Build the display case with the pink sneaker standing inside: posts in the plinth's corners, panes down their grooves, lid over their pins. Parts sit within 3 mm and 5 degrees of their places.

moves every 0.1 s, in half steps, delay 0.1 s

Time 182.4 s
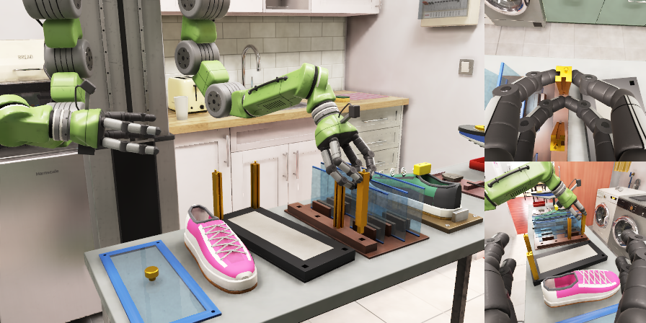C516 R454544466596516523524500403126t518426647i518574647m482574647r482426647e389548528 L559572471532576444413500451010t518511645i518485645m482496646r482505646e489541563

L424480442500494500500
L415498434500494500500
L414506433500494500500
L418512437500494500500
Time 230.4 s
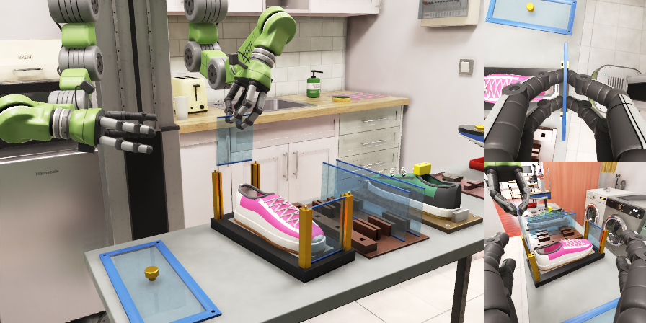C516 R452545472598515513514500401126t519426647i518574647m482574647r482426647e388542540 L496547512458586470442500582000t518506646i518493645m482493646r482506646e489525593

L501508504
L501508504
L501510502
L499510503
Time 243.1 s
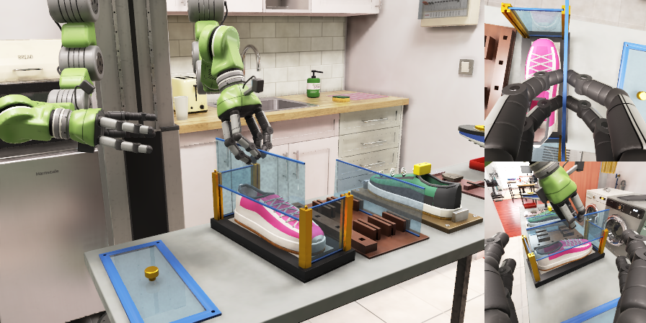C516 R452545472598515513514500401126t519426647i518574647m482574647r482426647e388541540 L506560472527588462419499441000t518506645i518493646m482493646r482505646e480526569

L500570506
L501566504
L501558504
L501548504
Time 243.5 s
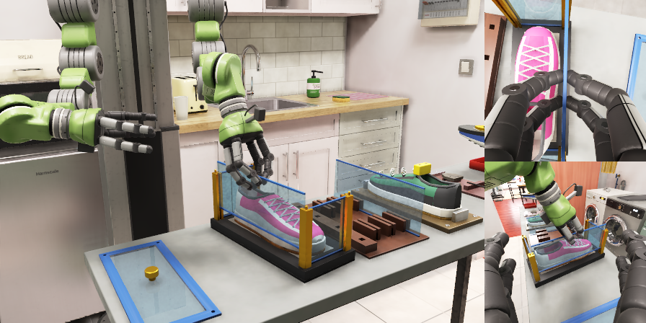C516 R452545472598515513514500401126t519426647i518574647m482574647r482426647e388541540 L506574472526589462419498441000t518506645i518493646m482493646r482505646e480530572

L500530504
L500514504
L501502502
hold
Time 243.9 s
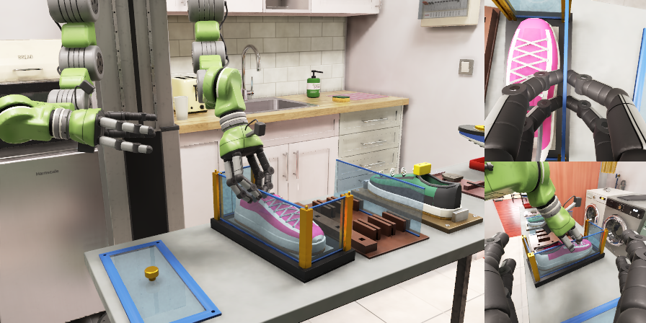C516 R452545471598515513514500401126t519426647i518574647m482574647r482426647e388541540 L506580472526589462419498441000t518506645i518493646m482493646r482505646e480532573

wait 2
Lt500485492i500523487m500525487r500477487
Lt501500500i500501500m500501500r500499500
Lt500501500i500499500m500499500r500501500
L501496502t500501500i500499500m500499500r500501500
L503486501t500501499i500499499m500499499r500501499
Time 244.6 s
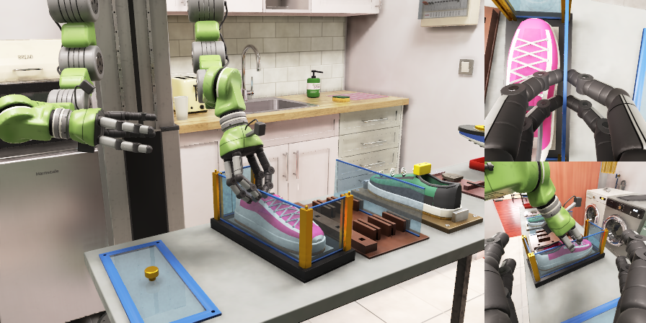C516 R451545472598515513514500401126t519426647i518574647m482574647r482426647e388541540 L506580472526589462419498441001t518508646i518491647m482491647r482508647e480532573

L503468503t500502499i500498499m500498499r500501499
L509446507t500509500i500491500m500491499r500510499
L518434514t500513501i500488501m500488500r500514500
L541438527497502499500t500510501
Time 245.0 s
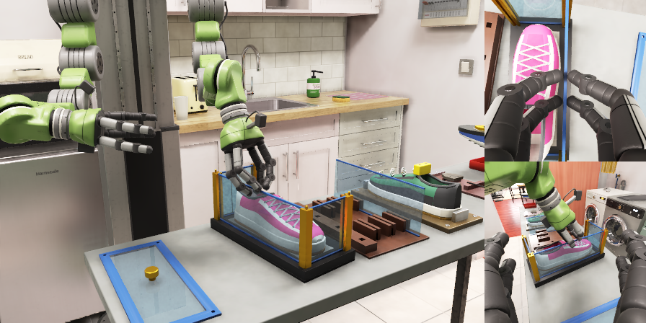C516 R452545471598515513514500401126t519426647i518574647m482574647r482426647e388541540 L507574472526588461419498441008t518512646i518488646m482488646r482511646e480531572

L563452540m500495500r500506500
L583470549497504499500r500502500
L596482555497504497500
L601488557497504497500
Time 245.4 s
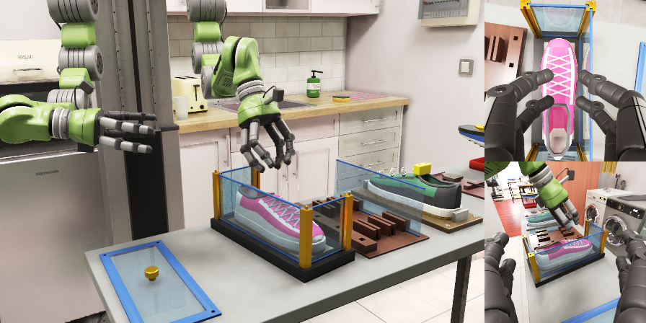C516 R451545472598515514514500401126t519426647i518574647m482574647r482426647e388541540 L519564479526588459418498443027t518522647i518478647m482478646r482522646e485530577

Re501498497 L601490557497504499500e534514528
L600492558497504499500
L600498560499504496500
L600500558497504497500
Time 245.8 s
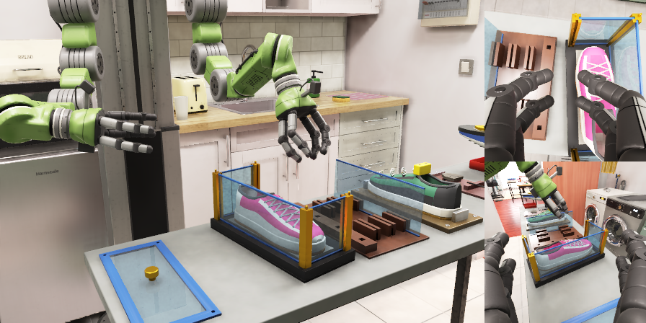C516 R452545472598515513514500401126t519426647i518574647m482574647r482426647e388541540 L540562490525586456416497446028t518522647i518478647m482478646r482522646e492533583

L600506558
L600508558497502497500
L597510557497504497500
L589518553497504497500
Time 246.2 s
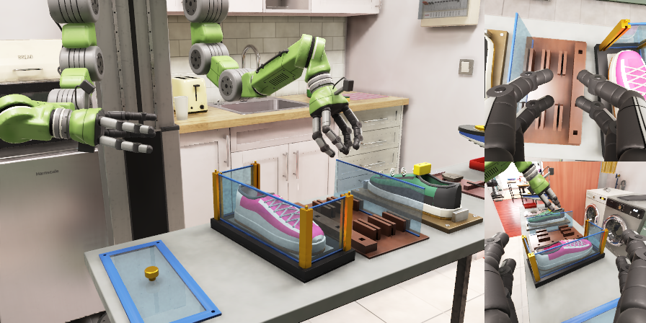C516 R452545472598515513514500401126t519426647i518574647m482574647r482426647e388540540 L561563502526585454415498448028t518522647i518478647m482478646r482522646e499533588

L578522547497504497500
L559536537
L540540525497502497500
L521538515
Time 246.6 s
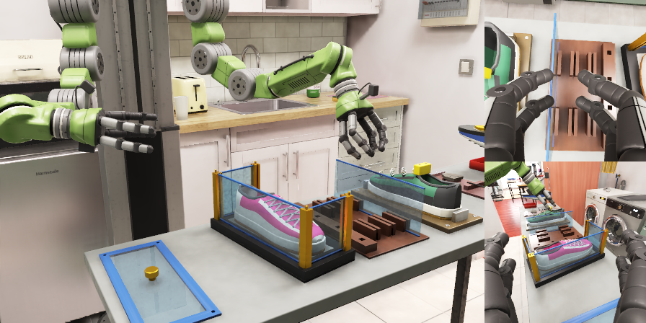C516 R452545472598515513514500401126t519426647i518574647m482574647r482426647e388540540 L578568511525584451413497451028t518522647i518478647m482478646r482522646e506534591

L513524510497502499500
L504510505
hold
hold
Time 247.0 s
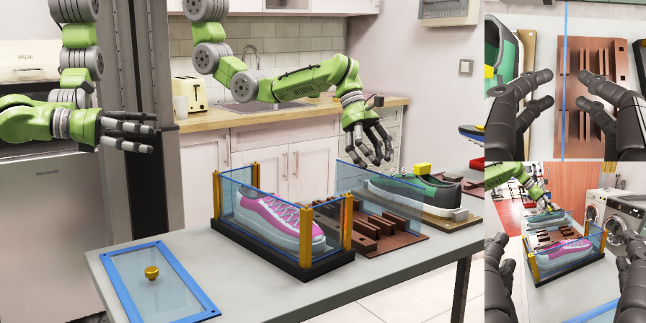C516 R452545472598515513514500401126t519426647i518574647m482574647r482426647e388540540 L582574513525583450412497452028t518522647i518478647m482478646r482522646e507535593

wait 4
L498498501
hold
hold
hold
L499506503t500495500i500506500m500504500r500495500
L499518503
